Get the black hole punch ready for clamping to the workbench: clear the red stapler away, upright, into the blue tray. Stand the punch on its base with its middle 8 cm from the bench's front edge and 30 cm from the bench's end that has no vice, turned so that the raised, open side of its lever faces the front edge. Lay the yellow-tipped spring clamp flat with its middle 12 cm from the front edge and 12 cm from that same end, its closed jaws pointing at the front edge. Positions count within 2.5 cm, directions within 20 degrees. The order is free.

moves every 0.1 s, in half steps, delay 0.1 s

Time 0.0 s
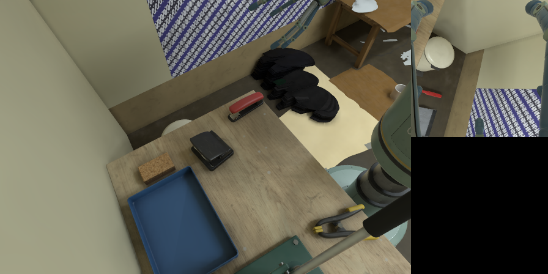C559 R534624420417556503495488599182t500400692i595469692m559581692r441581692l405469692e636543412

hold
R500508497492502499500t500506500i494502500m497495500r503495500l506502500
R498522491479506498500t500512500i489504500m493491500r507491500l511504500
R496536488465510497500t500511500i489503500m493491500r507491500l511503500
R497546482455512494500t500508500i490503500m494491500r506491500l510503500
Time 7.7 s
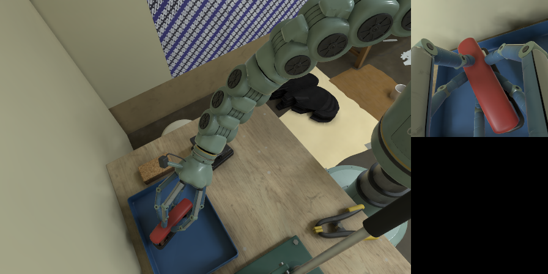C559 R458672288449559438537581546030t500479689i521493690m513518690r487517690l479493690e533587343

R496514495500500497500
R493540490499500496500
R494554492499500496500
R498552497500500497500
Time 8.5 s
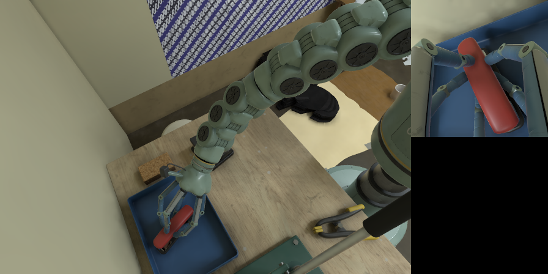C559 R457683286451560437539580546030t500479689i521493690m513518690r487517690l479493690e533599342

Rt500525489i460515478m474465478r526466478l539514479
Rt500512496i480507492m487482492r513483492l520507492
R500502500t500499500i500500501m500500501r500500501l500500501
Ri501500500m501501500r499501500l499500500
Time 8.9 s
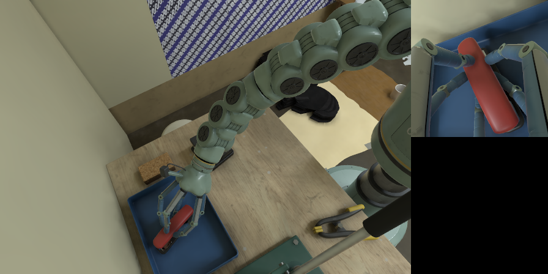C559 R457683286451560437539580546033t500478690i522493691m513518690r487518690l478493691e533599342

R501500502t500499500i501500500m501501500r499501500l499500500
Rt500499500i501500499m501501499r499501499l499500499
Rt500497499i503499499m501502499r499502499l498499499
Rt500489501i509497500m506509500r494509500l490497500
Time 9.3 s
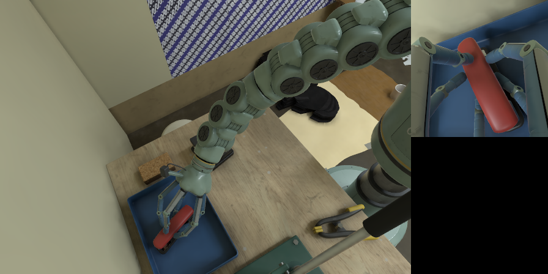C559 R457683286451560437539580546038t500476689i524492690m515521690r485521690l476492690e533599342

Rt500483502i515495501m511516501r489515501l484495501
Rt500481502i518494501m511516501r488517501l482494501
Ri513496501r492510501
Rt500494500l494498500
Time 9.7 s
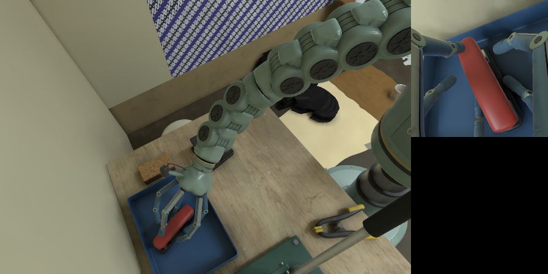C559 R457683286451560437539580546082t500453691i544486691m528538691r472539691l456486691e533599342

R500498500t500499500r500500501l499500500
R506480508t500494500i506498500m503504500r497504500l494498500
R514454519t500489500i511497500m506509501r494508500l489497500
R526426538502500496500t500485500i514495500m509512501r491512500l485495500
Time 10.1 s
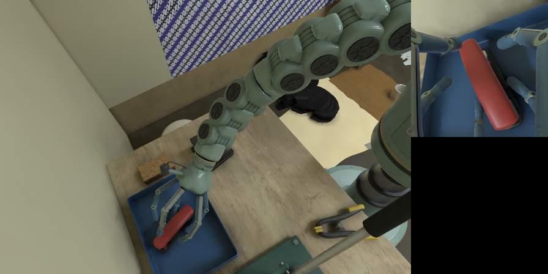C559 R458678288450560438539580545094t500446691i551484692m531543691r469543692l449484691e533593344

R533406550506500491500t500484500i516495500m510514500r490513500l484495500
R535402563514500482500t500484500i516495500m510514500r490514500l484495500
R535406573521502474500t500484500i516495500m510514500r490514500l484495500
R536418581527504470500t500489500
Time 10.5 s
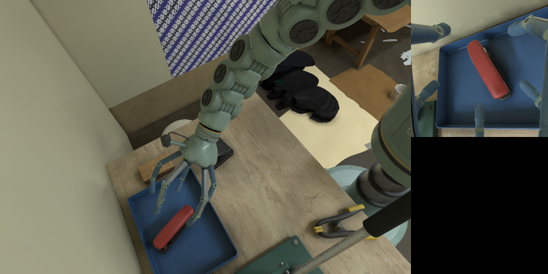C559 R465659301455569444548572550139t500424692i572477692m545561692r456561692l428477692e535565348

R533428588530504467500
R533446593535506463500
R531464597538508464500
R533494600538510464500
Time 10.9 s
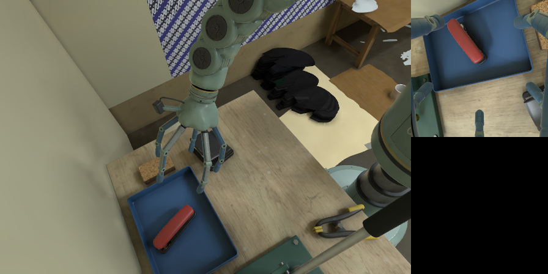C559 R474648321472589464565545561149t500419692i577475692m547565692r452565692l423475691e538547349

R531514602538512467500
R529538598538512467500
R529554588537510469500
R521564572529508478500
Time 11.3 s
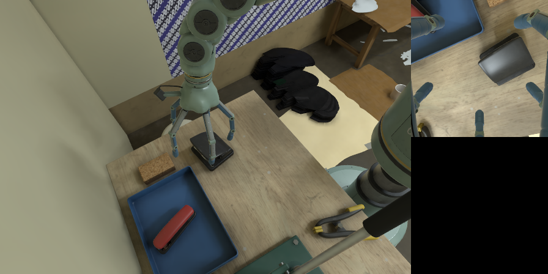C559 R483657345495600493577508563150t500419692i577475692m548565692r452565692l423475691e534553350

R518566547519506486500
R508546524511502492500
R503522508
hold
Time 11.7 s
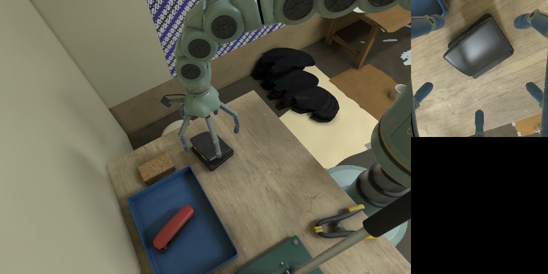C559 R485665350501600500579500562150t500419692i577475692m548565692r452565692l423475691e531563350

R500500500501500502500
hold
R500518500500498500500
R500546503500496500500
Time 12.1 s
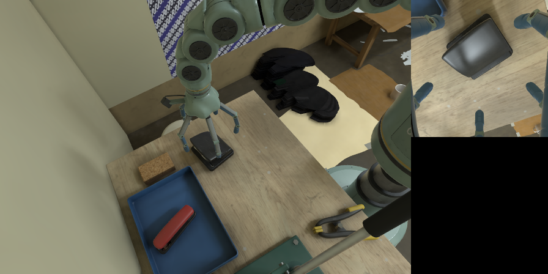C559 R485666350500600500578500562150t500419692i577475692m548565692r452565692l423475691e531564350

R498572501500496500500e495562506
R498584501
R501584502
R499574498
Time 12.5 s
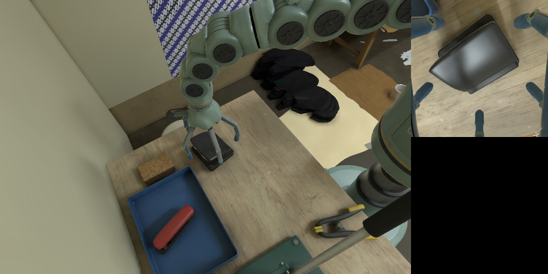C559 R484685351501600500577499563150t500419692i577475692m548565692r452565692l423475691e530580350

R502556499
R501542502
R502524499
R500510500
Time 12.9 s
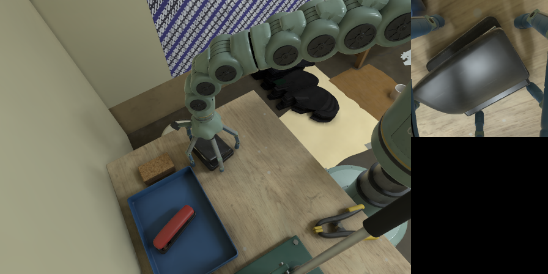C559 R485693351501600500577499563150t500419692i577475692m548565692r452565692l423475691e530589350

hold
R500500500
hold
hold
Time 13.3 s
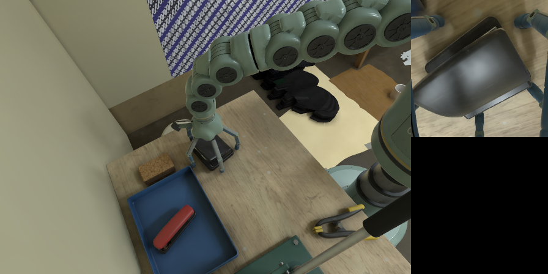C559 R485692351500600500577500563150t500419692i577475692m548565692r452565692l423475691e530588350

Rt500508500i497501500m499498500r501498500l504501500
Rt500514500i492503500m495493500r505494500l509503500
Rt500513500i489503500m494491500r506492500l511504500
Rt500506500i489503500m494491500r506491500l512504500
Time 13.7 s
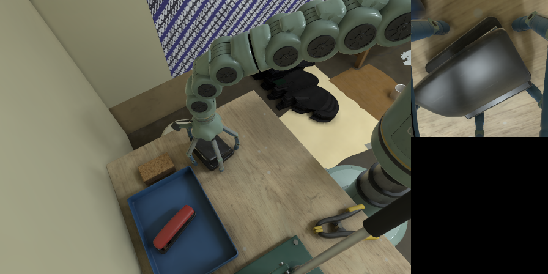C559 R485692351500600500577500563131t500432692i569478692m543559692r457560692l432478691e530588350

Ri489503500m494491500r506491500l512504500
Rt500502500i489504500m501501500r506491500l512504500
Rt500505500i501500500r499501500l499500500
Rt500507500l499500500
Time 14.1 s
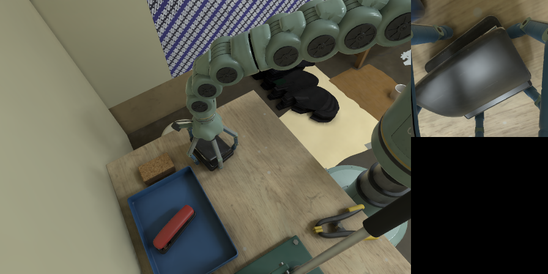C559 R485693351500600500577500563123t500436692i563480692m542557692r460556692l438480691e530588350

Rt500508500
Rt500507500
Rt500503500i486504500m492489500r508489500l514505500
Rt500517498i466511496m479471498r522470497l535511496
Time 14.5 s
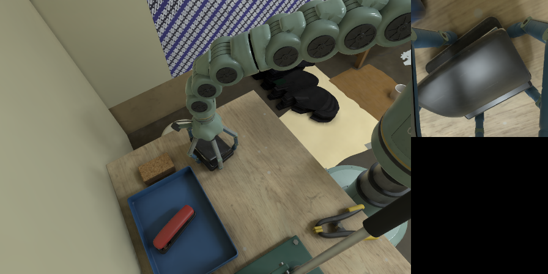C559 R485693351500600500577500564119t500442692i563480692m541557692r459556692l438480691e530588350

Rt500532494i449517490m468456492r532455491l552517489
Rt500534493i448517489m469457492r532456491l553517488
Rm471459492r530458491
Ri448516489
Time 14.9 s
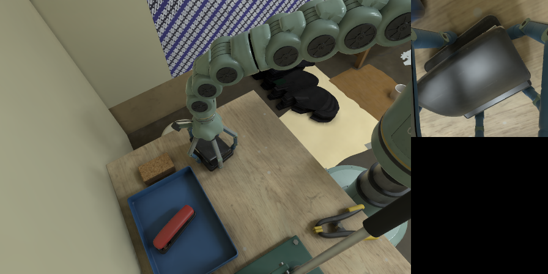C559 R485693351500600500577500563113t500442691i561480691m539553692r462552692l440480691e530588350

Ri448516489m471460492r529458491
Ri448515489r529458491l553516488
Ri448515489r529458491l553516488
R499494498i448515489r529458491l553516488
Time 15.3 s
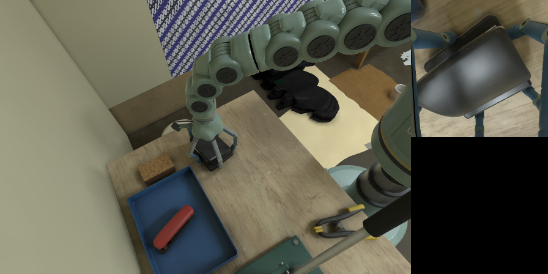C559 R485693351500600500577500563113t500442691i561480691m539553692r462553692l440480691e530588350

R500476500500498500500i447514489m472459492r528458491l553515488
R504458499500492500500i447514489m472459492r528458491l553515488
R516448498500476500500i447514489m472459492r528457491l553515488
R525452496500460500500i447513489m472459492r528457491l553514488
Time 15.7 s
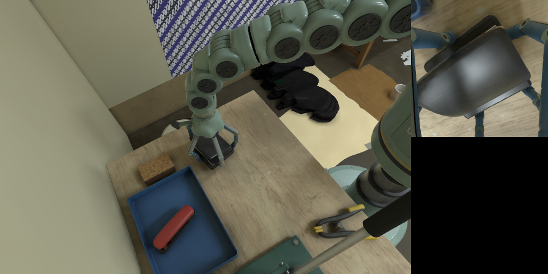C559 R486686350499600500572500570109t500437691i561480691m535548692r465548692l440481691e530579350

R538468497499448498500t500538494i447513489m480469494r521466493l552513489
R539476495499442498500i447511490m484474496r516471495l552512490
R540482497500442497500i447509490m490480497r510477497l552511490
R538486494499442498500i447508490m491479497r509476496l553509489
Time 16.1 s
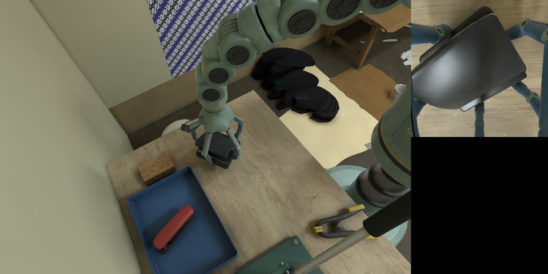C559 R494680349499600501538500593103t500432691i561480691m531543692r469542692l440481691e534567349

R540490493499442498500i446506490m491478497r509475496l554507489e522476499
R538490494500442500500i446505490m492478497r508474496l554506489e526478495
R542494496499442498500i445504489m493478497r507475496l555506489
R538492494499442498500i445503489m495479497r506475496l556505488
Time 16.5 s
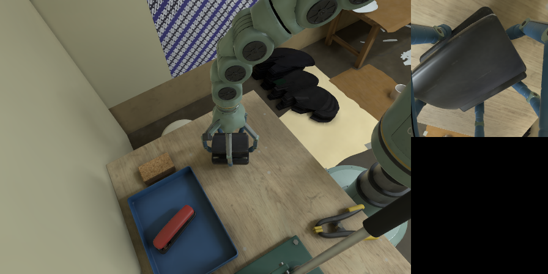C559 R503679348499600500490500599104t500432691i561480691m531543692r469543692l440481691e539562348

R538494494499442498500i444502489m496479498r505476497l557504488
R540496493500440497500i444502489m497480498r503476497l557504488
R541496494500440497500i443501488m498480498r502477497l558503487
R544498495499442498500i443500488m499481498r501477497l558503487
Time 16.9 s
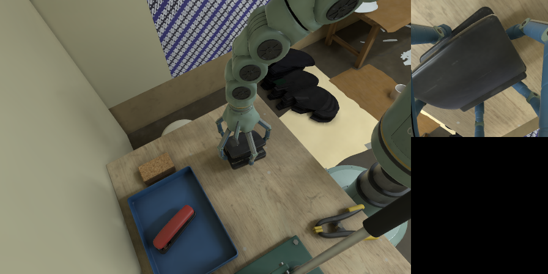C559 R511678346499600500453499588104t500432691i561480691m531543692r469543692l440481691e545559344

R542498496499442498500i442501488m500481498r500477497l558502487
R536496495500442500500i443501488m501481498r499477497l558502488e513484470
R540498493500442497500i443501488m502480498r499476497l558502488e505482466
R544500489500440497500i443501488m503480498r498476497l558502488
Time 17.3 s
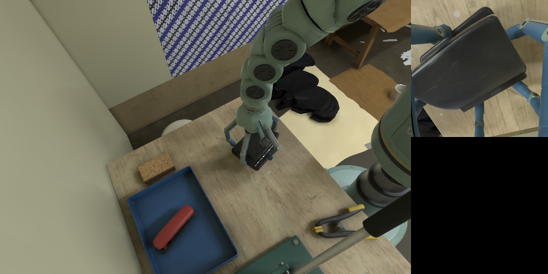C559 R519679345499600500420500560104t500432691i561480691m532543692r469543691l440481691e548557338

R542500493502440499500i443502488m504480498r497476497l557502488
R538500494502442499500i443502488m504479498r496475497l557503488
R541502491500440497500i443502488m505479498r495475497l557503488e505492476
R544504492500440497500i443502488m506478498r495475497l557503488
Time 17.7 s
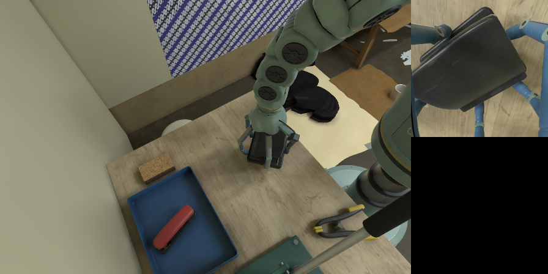C559 R528679344499600500402499520104t500432691i561480691m532544692r469543691l440481691e551555332

R544506492502442499500i443502488m506478497r495475497l557503487
R541508491502442499500i443502488m506477497r495475497l557503487
R537512492502442499500i443502489m506476498r495475498l557503488
R538518494500446497500i443502489m506477498r495475498l557503488
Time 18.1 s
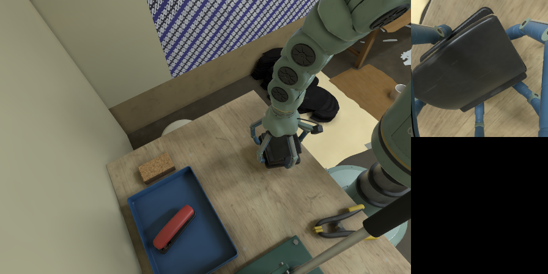C559 R536682342499600500403499477104t500432691i561480691m532543691r469543691l440481691e551554330

R531520494502456499500i443502488m506477498r495475498l557503488
R525520496502468499500i443502488m506477498r495475498l557503488
R513512498502482499500i443502488m506477498r495475498l557503488
R504502499i443502488m506477498r495475498l557503488
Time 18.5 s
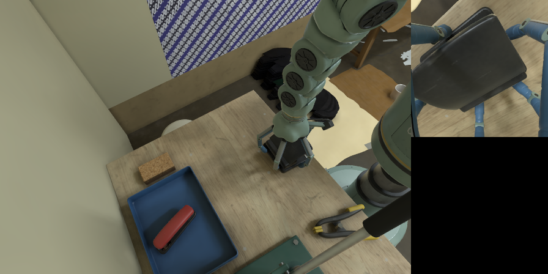C559 R541686342499600500411499454104t500432691i561480691m532543691r469543691l440481691e549556333

Ri443502488m506477498r495475498l557503488e500496503
Ri443502488m506477498r495475498l557503488
Ri443502488m506477498r495475498l557503488
Ri443502488m506477498r495475498l557503488
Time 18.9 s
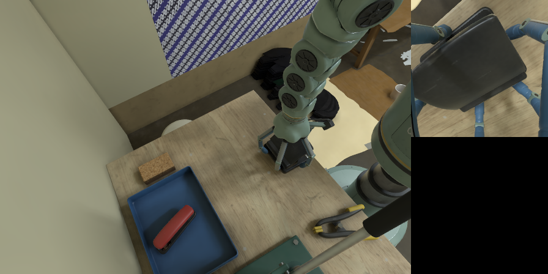C559 R541686342500600500411500454104t500432691i561480691m532543691r469543691l440481691e549556333

R498502497i443502488m506477498r495475498l557503488
R491514494500498500500i443502488m506477498r495475498l557503488
R486524491i443502488m506477498r495475498l557503488
R491526494i443502488m506477498r495475498l557503488
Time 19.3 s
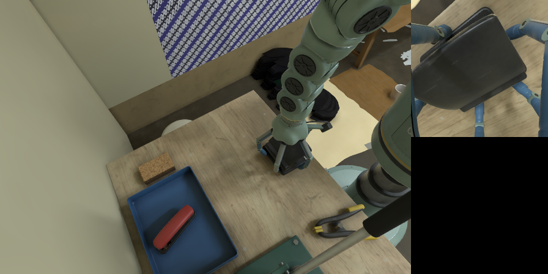C559 R539689340500600500412500453104t500432691i561480691m532543691r469543691l440481691e548559332

R499520498i443502488m506477498r495475498l557503488
Ri443502488m506477498r495475498l557503488
Ri443502489m506477499r495475498l557503488
Ri443502489m506477499r495475498l557503488
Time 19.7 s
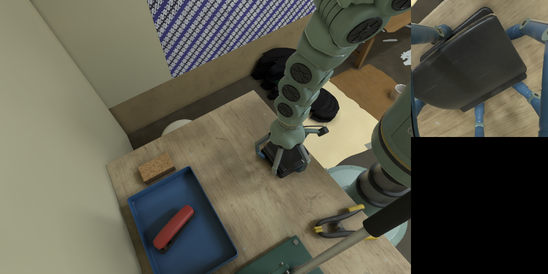C559 R539692340500600500412500453104t500432691i561480691m532543691r469543691l440481691e547561333

Ri443502488m506477498r495475498l557503488
R500504500t500529498i464507495m500487499r501486499l537507495
R500506500t500507500i491500500m501496500r499496500l509500500
R500506500t500499500i501500500m500501500r500501500l499500500
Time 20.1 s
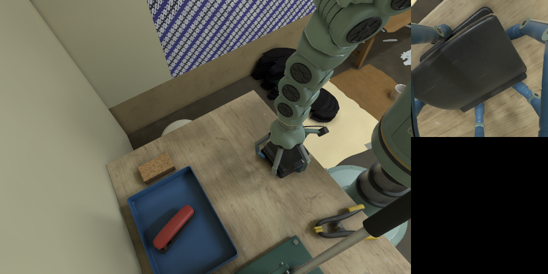C559 R539692340499600500412500453105t500431690i562480691m532543691r469543691l440480691e547562333

Rt500499500i501500500m501501500r499501500l499500500
R502506499t500499500i501500500m502502500r499502500l499500500
Rt500499500i501500500m502502500r498502500l499500500
Rt500496500i506498500m506508500r494508500l495498500
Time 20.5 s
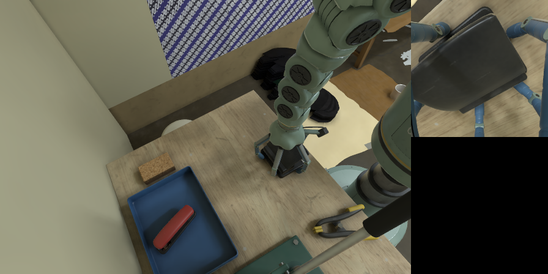C559 R539692340500600500412500453110t500428690i563479691m533546691r467545691l437479691e547562332

Rt500493500i511497500m511515500r489515500l489496500
Rt500494500i510497500m510514500r490514500l489496500
R498500501500498500500t500499501i504499500m506508500r494508500l495498500
Ri499500500l501500500
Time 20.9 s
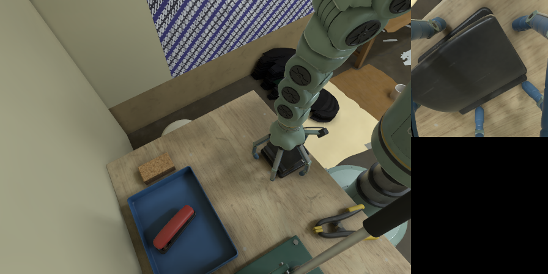C559 R539693340500600500412500452140t500422691i574476691m544561691r456561691l426476691e547562332

hold
hold
R500470500
R500436500
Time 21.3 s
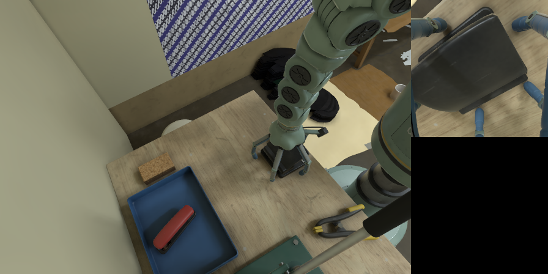C559 R539690340499600500412500452140t500423691i573476691m545562691r455561691l427476691e547560332

R503406498499502498500
R506392495500506497500
R518406477500522497500
R534432452500540497500
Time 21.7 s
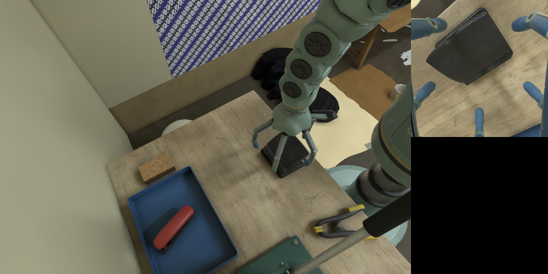C559 R540670338499600500409499459140t500423691i572476691m545562691r455561691l427476691e556542326

R540460440500552497500e551470419
R543480435500556497500
R543492430500556497500
R544500432499556496500
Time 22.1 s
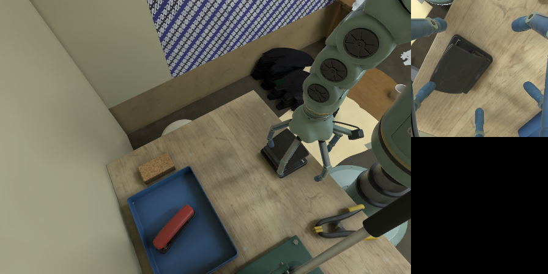C559 R550664322499600501400499502140t500423691i572476691m545562691r455561691l427476691e566537310

R545504433499558498500
R542506433499558498500
R544508432499556498500
R543510435499556498500
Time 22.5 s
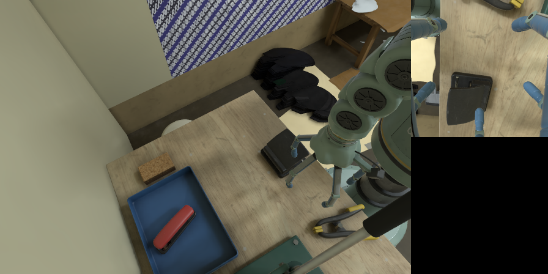C559 R558665309499600500408499539140t500423691i572476691m545562691r455561691l427476691e573538296

R545514436499556498500e544516439
R543516435499556498500e547516439
R542520433499556498500e539516445
R540526437499552498500e528518454
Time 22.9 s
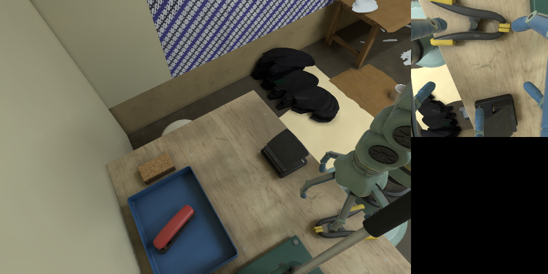C559 R567669295500600500432500573140t500423691i572476691m545562691r455561691l427476691e583541283

R533534450500542500500e509524466
R522538463500532500500
R511524482
R504508495500506500500
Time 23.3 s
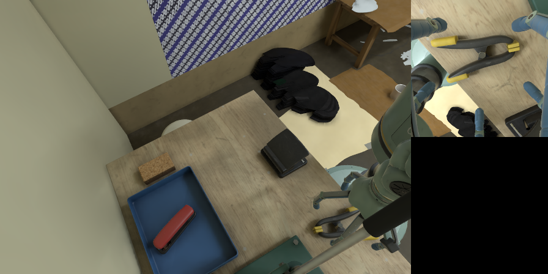C559 R572676287500600500451500587140t500423691i572476691m545562691r455561691l427476691e583546278

hold
hold
R494524499500504500500t500504500i496501500m498497500r502497500l504501500
R493550498500510500500t500509500i491503500m495492500r506492500l509503500
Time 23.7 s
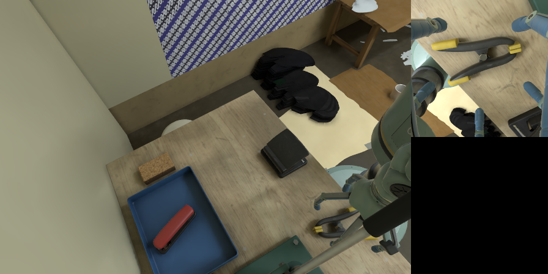C559 R572679287500600501454499589135t500426691i570477691m544560691r457560691l430477691e581548278

R495560496t500504500i495502501m497495501r503495501l506502501
R498556497t500514500i479507500m487482500r513482500l521507500
R498546497t500499500i496501500m498497500r502497500l504501500
R498534497t500499500
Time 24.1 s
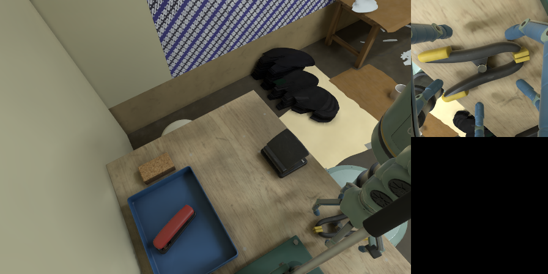C559 R571691287500600501456499590113t500433692i557481692m536549692r465549692l443481691e578560275

R502516499t500499500m504505500
R500504500
R498500501498500501500
hold
